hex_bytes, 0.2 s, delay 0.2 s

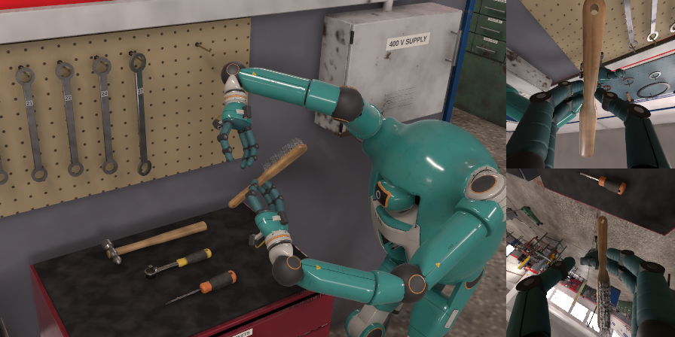R -10 668 1325, 8 70 -71, 67 49 55, 45, tips 0 -32 145, 12 31 146, -12 30 146. L 44 709 1267, -29 -44 85, -71 -50 -50, 12, tips 0 13 145, 12 -16 146, -12 -16 146. Camera 1007, 2 46 89, 100 -4 0

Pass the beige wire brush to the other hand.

81681B7F67DD8207FDA448008008008008008008008008007E683681A7D777981AFF2800800800800800800800800800
